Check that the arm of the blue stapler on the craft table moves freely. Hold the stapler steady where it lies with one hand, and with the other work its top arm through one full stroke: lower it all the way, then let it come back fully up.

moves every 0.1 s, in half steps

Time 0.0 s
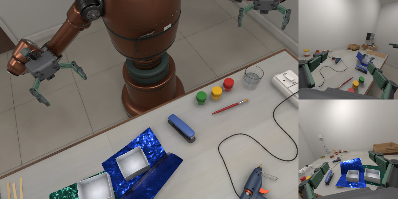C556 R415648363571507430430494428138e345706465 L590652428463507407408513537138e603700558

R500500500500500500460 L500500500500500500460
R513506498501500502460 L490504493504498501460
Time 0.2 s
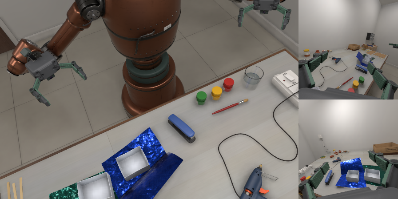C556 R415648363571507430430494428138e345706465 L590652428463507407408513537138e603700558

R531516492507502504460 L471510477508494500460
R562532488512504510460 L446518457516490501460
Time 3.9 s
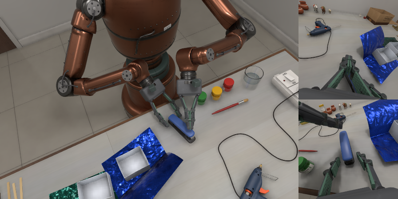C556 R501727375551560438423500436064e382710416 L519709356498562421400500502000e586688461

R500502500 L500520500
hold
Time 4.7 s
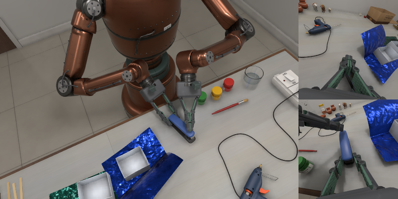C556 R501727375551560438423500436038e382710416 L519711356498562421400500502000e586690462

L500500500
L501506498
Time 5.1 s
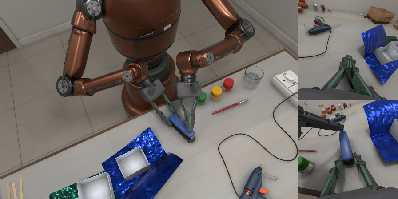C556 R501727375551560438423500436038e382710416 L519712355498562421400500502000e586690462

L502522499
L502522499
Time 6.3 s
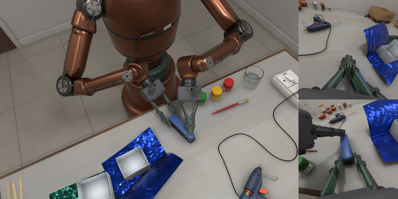C556 R501727375551560438423500436038e382710416 L519718355498560420400500502000e585693464

L499502502
L499490502
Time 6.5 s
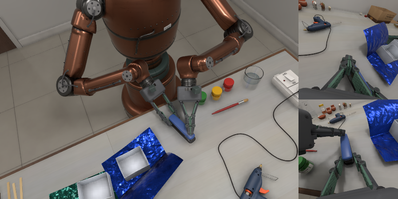C556 R501727375551560438423500436038e382710416 L519718355498560420400500502000e585693464

L498478501
L497468503
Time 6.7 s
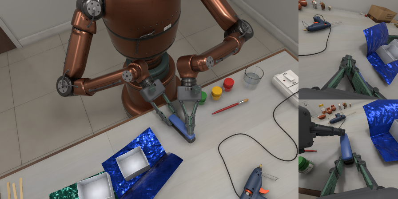C556 R501727375551560438423500436038e382710416 L519717355498561421400500502000e585692464

L498464501
L499462502
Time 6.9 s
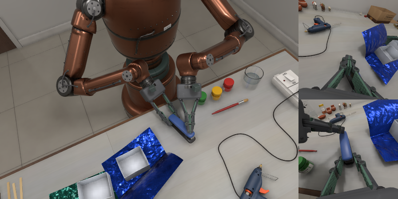C556 R501727375551560438423500436038e382710416 L519714355498562421400500502000e585691463

L499458502
L499454504
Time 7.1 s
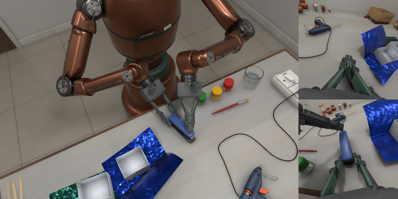C556 R501727375551560438423500436038e382710416 L519710355498562421400500502000e586689462

L499450504
L500448506
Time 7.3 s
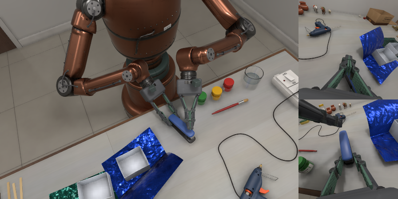C556 R501727375551560438423500436038e382710416 L519706355498562421400500502000e586687461

L501446511
R500500500500500500526 L499446516
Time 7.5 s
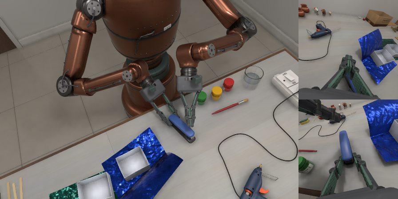C556 R501727375551560438423500436038e382710416 L519703356498562421400500502000e586685460

L500448521
R500498500 L499448525
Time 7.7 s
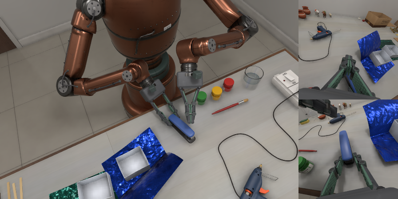C556 R501727375551560438423500436042e382710416 L519697358498562421400500502000e587683459

L500452529
R499492502 L503456534500500500540
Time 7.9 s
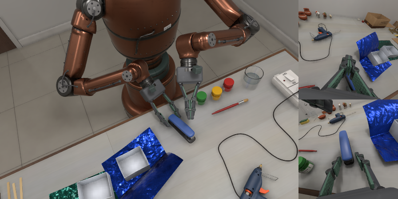C556 R501727375551560438423500436059e382710416 L519693360498562421400500502000e588681459

R499476502 L502460538500500500540
R496454505500500500516 L501462540500500500540
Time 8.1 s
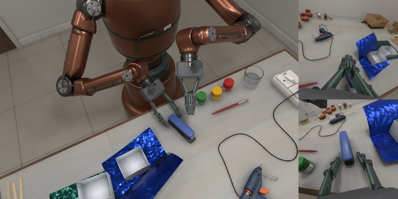C556 R501726375551560439423500436064e382710416 L519689363498561421400500503002e589680459

R494430507 L500466544501500498540
R491412510 L501470546501500498540
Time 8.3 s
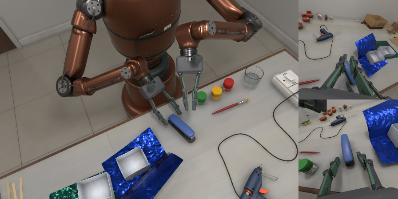C556 R500721375551560438423500436069e383708414 L519686367498562421400500503018e590679460

R490404514 L501474546500500500540
R489402516 L502478542500500500533
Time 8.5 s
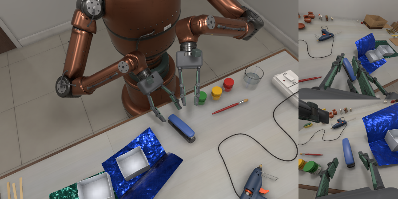C556 R499713376551560439423500436080e384705410 L519684371498561421400500503036e592678460

R490416514e520464460 L500484535
R490432512e516468465 L501490527
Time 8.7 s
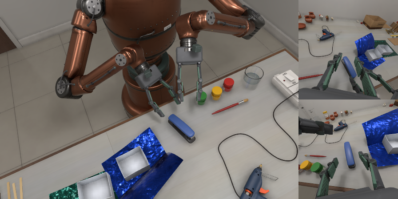C556 R498705378551560439423500436080e386702407 L519682374498561421400500503054e593677461

R494460507 L499494516
hold
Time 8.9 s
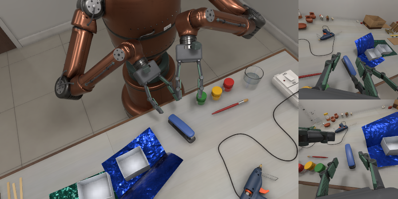C556 R498700378551560439423500436080e387700405 L519682376498561421400500503060e593677461

hold
L499498502
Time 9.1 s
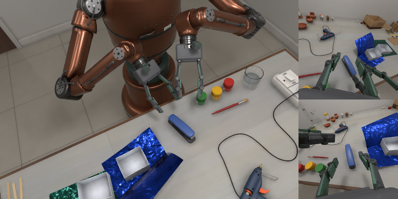C556 R498700378551560439423500436080e387700404 L519682376498561421400500503060e593677461

hold
hold
